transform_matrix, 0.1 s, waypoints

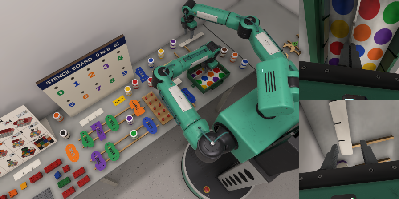R 777 -229 86, -15 0 -99, -99 -2 15, 49. L 499 -155 42, 0 0 -100, -100 -2 0, 2. Base. Camera 4 526 1221, 40 -20 -89, -55 -83 -7
right matrix: 0.023 -0.989 -0.145 0.777 -1.000 -0.023 0.000 -0.229 -0.003 0.145 -0.989 0.086; gripper: 0.049
left matrix: 0.020 -1.000 -0.005 0.499 -1.000 -0.020 -0.001 -0.155 0.001 0.005 -1.000 0.042; gripper: 0.002
base: 0.000 0.000 0.000

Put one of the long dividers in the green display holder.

right matrix: 0.006 -0.990 -0.143 0.780 -1.000 -0.006 -0.003 -0.227 0.002 0.143 -0.990 0.085
left matrix: 0.019 -1.000 -0.005 0.499 -1.000 -0.019 0.001 -0.155 -0.001 0.005 -1.000 0.041; gripper: 0.000
